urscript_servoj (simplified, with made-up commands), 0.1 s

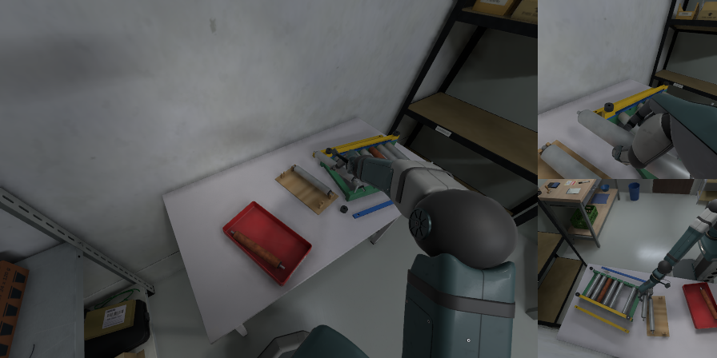R joints -40 42 87 1 45, 591 495 145, -2 54 -84, 99 10 4, 15, tips 14 26 124, 15 67 125, 7 45 62. Torso joints 543. Base. Head 48 49. Camera -7 231 742, 44 49 -75, 74 -67 0
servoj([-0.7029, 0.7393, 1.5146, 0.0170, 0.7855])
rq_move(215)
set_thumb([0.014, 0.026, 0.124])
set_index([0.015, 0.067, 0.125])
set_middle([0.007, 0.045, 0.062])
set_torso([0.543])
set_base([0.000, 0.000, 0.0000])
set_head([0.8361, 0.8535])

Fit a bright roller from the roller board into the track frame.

servoj([-0.6338, 0.7960, 1.3881, 0.1230, 0.7938])
rq_move(255)
set_thumb([0.018, 0.048, 0.117])
set_index([0.018, 0.047, 0.118])
set_base([0.000, 0.000, -0.0003])
